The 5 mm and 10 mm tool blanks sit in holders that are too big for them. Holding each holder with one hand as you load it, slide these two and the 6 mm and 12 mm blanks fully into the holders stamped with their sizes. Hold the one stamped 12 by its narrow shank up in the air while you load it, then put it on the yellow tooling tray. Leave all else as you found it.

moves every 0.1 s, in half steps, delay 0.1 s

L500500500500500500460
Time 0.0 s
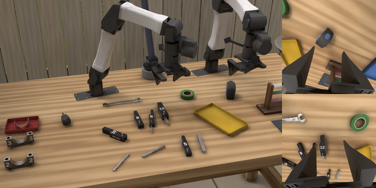C530 R523685595501600501593499537075 L601685611499600499593501536075

R496500501 L501502485497498497460
R490500503499500498500 L503502463492496494470
R476502510 L499504431484496490500
R459502517499500498500 L493504399479496488500
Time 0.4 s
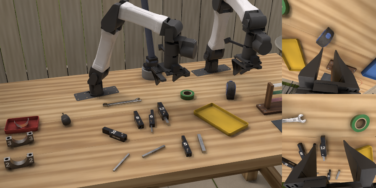C530 R522685595500600501593499538075 L601685609500600498593500536031

R445504524500500500500 L482504373475498489500
R434506530501500502500 L474506359474500490500
R428508532501500504500 L463508354472500490500
R427510534501500504500 L455510355472502492500
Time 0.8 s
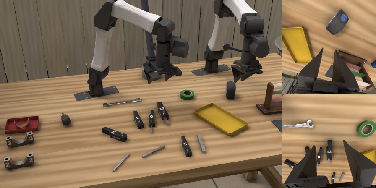C530 R512686600499600501593501538075 L597686589505599486594500534031

R434510530501500504500 L448512357472500492500
R443510525501500504500 L437512358471500495500
R459508515 L429514365472500497500
R476506510 L425514371472500497500
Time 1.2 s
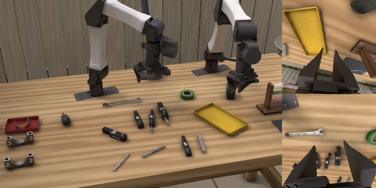C530 R502687604496600503593503538075 L587687569507596474595501530031

R489504504 L421514378470502499500
L416516384470502499500
L409518388471502501500
L400520392470500504500
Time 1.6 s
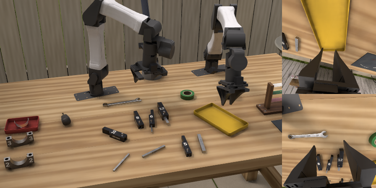C530 R500688605495600503593503538075 L576690554506593463596504527031

L393520396470500505500
L387520404471500507500
L382520408471500507500
L377522412471500509500
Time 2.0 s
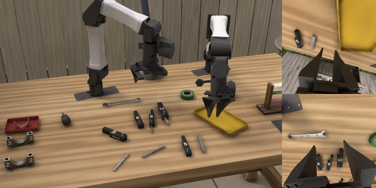C530 R501688605496600503593503538075 L560693540503587451597510523031

L376524422474502511500
L382524439476504510500
L399522459482504508500
L422518473487504506500
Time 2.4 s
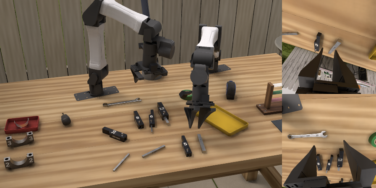C530 R501688605496600503593503538075 L541697530497581441597516518031

L449510479
hold
L491504490496498501500
hold
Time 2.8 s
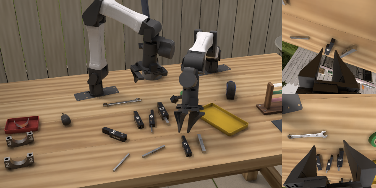C530 R501688605496600503593503538075 L532698528494578438597519514031

hold
L502500493
L498492482490496503500
L497490472485494505500
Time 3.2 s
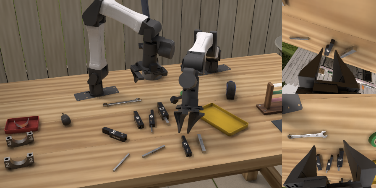C530 R501688605496600503593503538075 L532699528494578438597519514031

L498502475
L500508479487494504500
L501514483490494503500
L501518489494496502500
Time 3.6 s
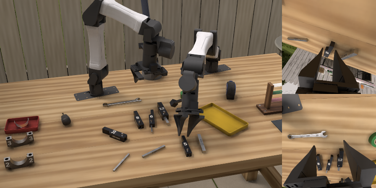C530 R501688605496600503593503538075 L532702527494577436597520515031

L501516491496496501500
L503512495
L503506495498496501500
hold
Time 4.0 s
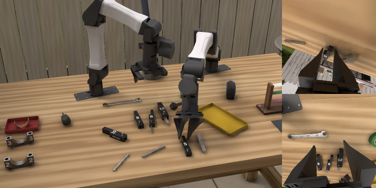C530 R501688605496600503593503538075 L533705526495576436597520516031

L503502495
hold
hold
L501504497500498500469
hold
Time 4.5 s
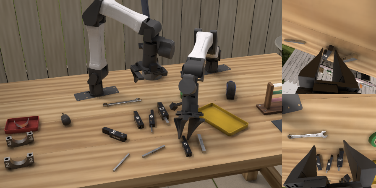C530 R501688605496600503593503538075 L533705526495576436597520516024

hold
hold
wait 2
R517504475494500496460 L506496506504498499500
R532510450489502491460 L510486511508496498500
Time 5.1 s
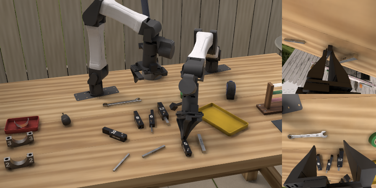C530 R501688605496600502593503538074 L533705526495576435597520516010

R544516416481508487467 L518466505506494498500
R550522389479512486500 L530448488500492500500
R549524364477516486500 L560448470494486502500
R545528347475520487500 L588460461494482502500
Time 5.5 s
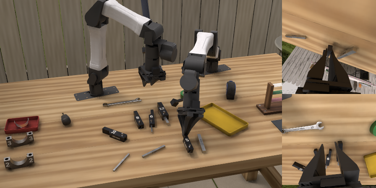C530 R505690595499600497595501532030 L535699525496576436596520518010

R536530337475522489500 L603478462496478501500
R528532333474522492500 L603492467498478501500
R517532333474522492500 L577500479
R510530335475520493500 L552500485500488500500
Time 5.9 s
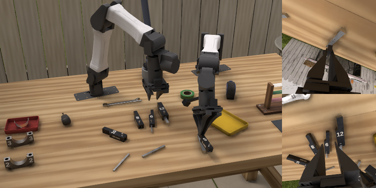C530 R510694572503599487598500518030 L550695520502575434594521527010

R496528346478520497500
R487526363482520497500
R482522392487516500500
R480518425492512501500
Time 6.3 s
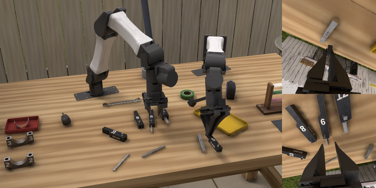C530 R509699548502597477600499505030 L554695519505576435593520530010

R487512454
R492508475496502501500
L500496494
hold
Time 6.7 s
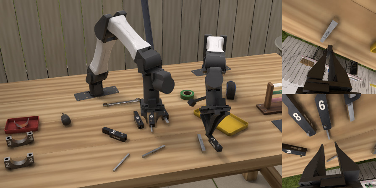C530 R507701543501597476600499501030 L554696519505576435593520530010

hold
R505510490496502499500
R508518485493504498500
R508532487
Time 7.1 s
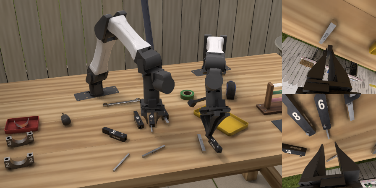C530 R507701543501597475600499501030 L555697520505577436593520531010

R508540491496504499500
R505542496
R503540501500502500500
R501532502501502502500
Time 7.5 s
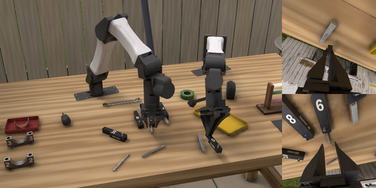C530 R508706543501597475600499501030 L555697520505577436593520531010

R501524502
R500516500
R500510500
hold
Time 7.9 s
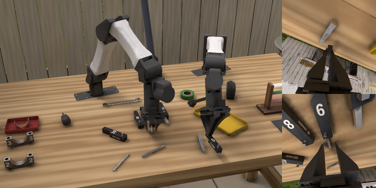C530 R507710544500597476600500501030 L555697520505577436593520531010

hold
R503502495500502500469
R501502497
hold
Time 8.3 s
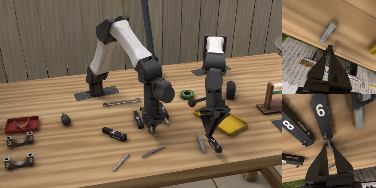C530 R507710543500597476600500501004 L555697520505577436593520531010

hold
R499502498
R494502496499498503500
R490502489500496506500
R491504480502494506500
R493504466
R493506454503494503500
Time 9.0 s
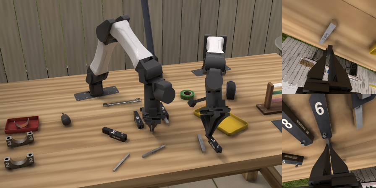C530 R507710541500597476600501501004 L555697520505577436593520531010

R495506445
R497504440501496502500
R499504439498498501500
R500502448
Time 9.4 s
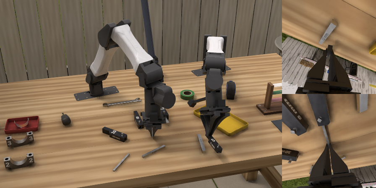C530 R507710533500597476600501502004 L555697520505577436593520531010

R501502458498500501500
R502504472
R500504485
hold
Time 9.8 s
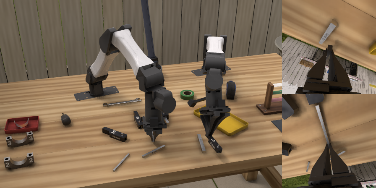C530 R508710526500597475600500501004 L555697520505577436593520531010

R496502499501498502500
R497500503 L494484489492500502500
R495490512505500503500 L485478492494514500500
R499476515506502500500 L474466498494530500500
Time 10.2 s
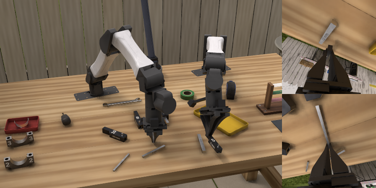C530 R508710526500597474600500501004 L555697520505577436593519531010

R519456494498508488500 L462450512494548500500
R548440461488512468500 L455448531497558497500
R576430429474520445500 L450434546495564497500
R594426407465526425500 L445418545487568500500
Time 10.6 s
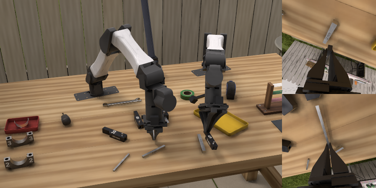C530 R510705525505596473600495499004 L551694524495579438597518515010

R593424397460532410500 L445416543484568501500
R583418393460532402500 L447420544484570501500
R569400394460528395500 L450424548482568502500
R559376397457524392500 L452430553482568502500
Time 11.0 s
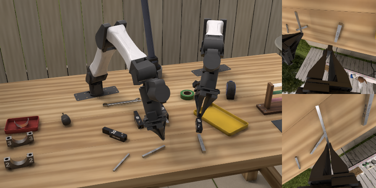C530 R518699515527587460593466489004 L545685532480578440598517489010

R545352412454516389500 L454430559482566504500
R529332434452508389500 L455430561480562504500
R505324465451500394500 L460440557480554504500
R484326490452494402500 L468450550483544506500
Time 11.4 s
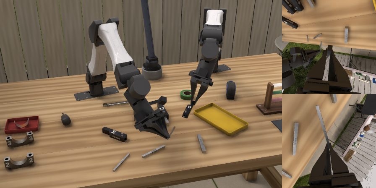C530 R520687504554561442567427486004 L540677542464576446591516462010

R469352516457492419500 L475460533485532505500
R462386531465494438500 L482470516
R468424538476496459500 L486474502
R480454536486498475500
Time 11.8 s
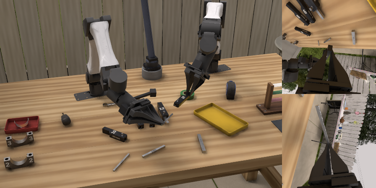C530 R515671504570527434535407499004 L538673550455574451583515447010

R494470527
R505482522
hold
hold
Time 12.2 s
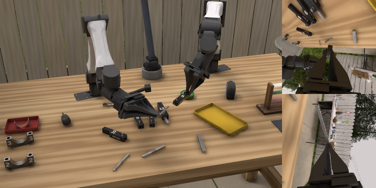C530 R512668509572518433527404504004 L538672551454574451582515445010

hold
hold
hold
R510488505498502492500
R516488510496504487500
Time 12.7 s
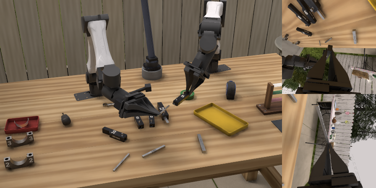C530 R513667510573517433526404504004 L538672550454574451582515445010

R523492518
R521494520499504490500
R519492519
R514492518498502494500 L489480491
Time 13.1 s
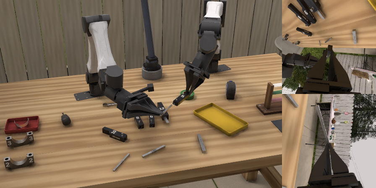C530 R516669513573515434523403504004 L537672550454574451582515445010

R513498521503498495500 L486474483487504506500
R513502521505494496500 L482468476483506507500
R512500517 L479468475482506510500
R514496512 L476468478
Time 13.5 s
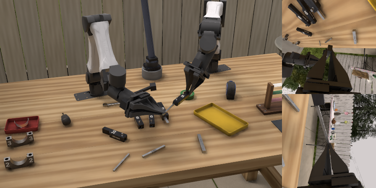C530 R517669515573515433522403503004 L537672551454574451582515445010

R516492510503494497500 L475472481485508511500
R516486505503494495500 L474472483
R515476500501498491500 L471472482
R510472497500504487500
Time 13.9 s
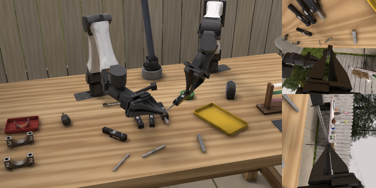C530 R518669515573514433522402503004 L537672550454574450582514445010

R503484503504508486500 L472470479
R498494513508510487500 L476468478485508511500
R494502521509510489500 L477470480485508511500
R495508525508506493500 L477472480
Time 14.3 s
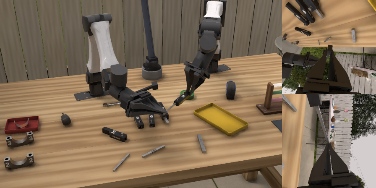C530 R518668515571514431519402501004 L538672550455573449583513446010

R499508521 L477472480487506511500
L481474481
R500502506
hold
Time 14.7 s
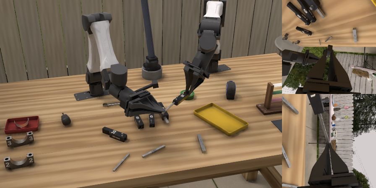C530 R517669517569514429516401497004 L537671550454573449582514445010

R502502508 L482474478486504509500
R507500515499496503500 L482468470482504508500
R511498522499494503500 L481462460476502510500
R513498527498494501500
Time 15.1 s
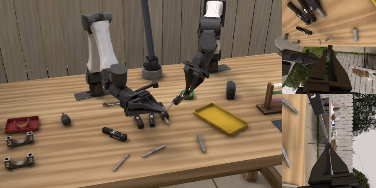C530 R517669518569513429516401497004 L537671550454573449582514445010

R516500531500494500500 L481464460
R519502534
R522500535501496497500 L484466463480502509500
R525502538501496497500 L485468465
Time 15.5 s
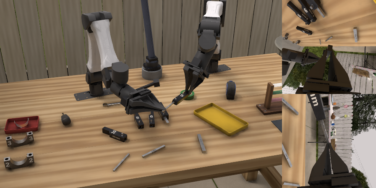C530 R518669520568513428516401498004 L537671549454572449582513445010

R526502540501498497500 L486470469482502508500
R524502541 L486474471483502507500
R523502539 L487476473485502507500
R525504538
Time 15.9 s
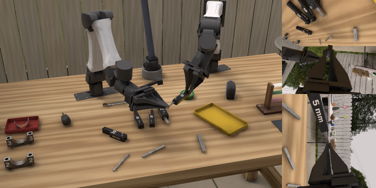C530 R521669525568512427516401498004 L537671549454572449582513445010

R525506538504494499500
R517506528504496499500 L489480480489502506500
R510502518502498499500 L491482484491502505500
L488482483
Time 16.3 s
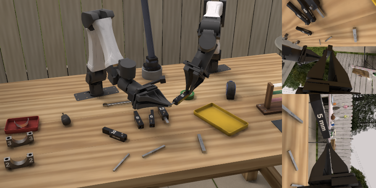C530 R523669528567512426516401498004 L537671550455573449582513445010

R506498511 L488482481
hold
hold
R500500500500500500500
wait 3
R503498501500500500523
hold
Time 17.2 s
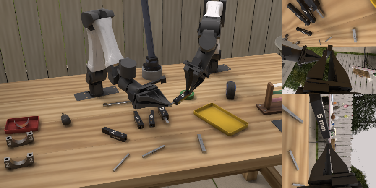C530 R523669528566513426516401497004 L537671550455574450582513445010

hold
hold
hold
hold
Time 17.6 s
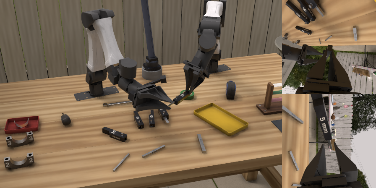C530 R523669529566513426516401497027 L537671549454572448582512445010

R495508510501494504500 L495486491495500504500
R489520518502492512500 L501488496496498501500
R473542526500490527500 L507494496500492500500
R459564530498490547524 L512504492503482497500
R446580522494486567500 L517516480506468492500
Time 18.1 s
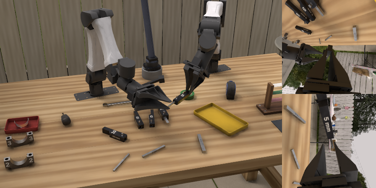C530 R520671530566516427522403499040 L538671549456573448583512446010

R440592515491482583500 L517530463507456489500
R434600509488474594500 L516546444506444486500
R429602508489468602500 L514558432503436484500
R423600510491460604500 L511564423499432484500
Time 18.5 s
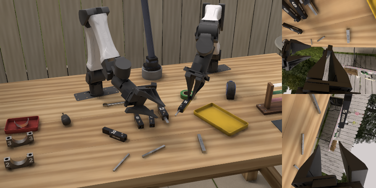C530 R513679530562532429550414506051 L539676544468577445591509461010

R420596518493454603500 L509566417495430485500
R413590524495446601500 L499562412486436490500
R405586533498440597500 L488560416480446496500
R398578537501434594500 L481560428480460498500
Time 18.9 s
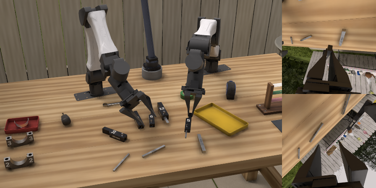C530 R502689528554556437582449524051 L538688532493578438600502490010

R396568542504428589500 L478554438480474502500
R398556548508422584500 L484542451482484504500
R399548552511416579500 L494534468486490502500
R401538557513412572500 L498528480490494501500
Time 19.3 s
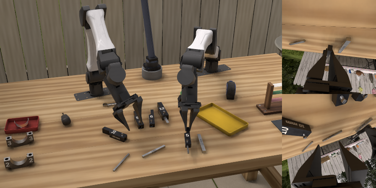C530 R488696530545574450585482550051 L536699528499577436600500499010

R405534558515412565500 L500522485492496501500
R417526550517418553500 L498508486490496503500
R432518537515430541500 L496498482489496504500
R449510523513448527500 L499496484490496503500
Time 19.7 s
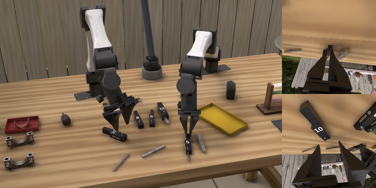C530 R477699534536588468565500576051 L537704529501578437600499500010

R464506514 L500498485
L500498485492498502500
hold
L498496488494498502500
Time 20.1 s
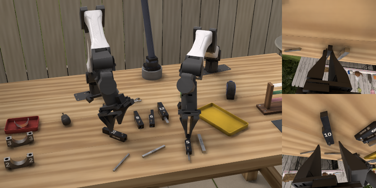C530 R472700535534591475555502583051 L537705529501577436600499500010

hold
hold
L496496489494498502520
R501502502500498500500
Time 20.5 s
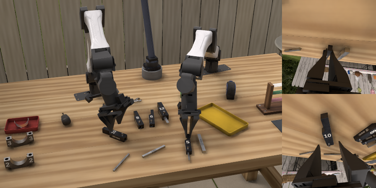C530 R472700536534591477554502584051 L537705529501577436600499500010

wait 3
R502500499
hold
hold
L505498509506496498500
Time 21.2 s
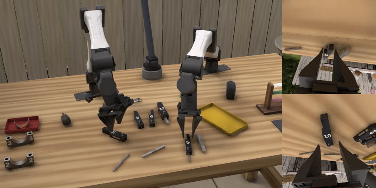C530 R472700536534591477554502584051 L536704528500576435600500500030

L508494518510494497500
L505474522508486499500
L497462524504478505504
L478456528497470511500
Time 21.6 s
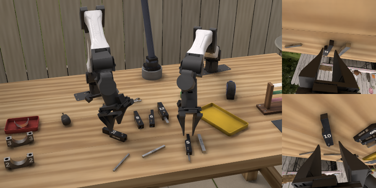C530 R472700536534591477554502584051 L536700529502576435600501503032

L455458538492464515500
L437464558493462517500
L428476578495462516500
L433488591496468514500
